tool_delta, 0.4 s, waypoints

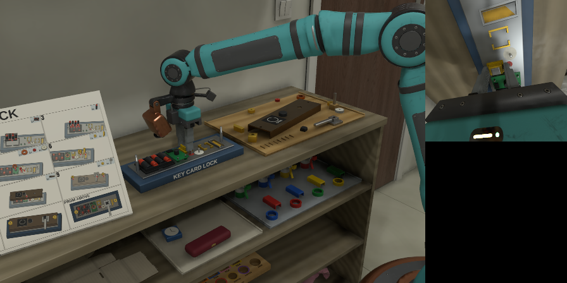R -97 542 1110, 0 100 0, 59 0 -81, 32. Base. Camera 592, -2 43 90, 100 4 0

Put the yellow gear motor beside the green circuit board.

R501500478500500500500 B500500500
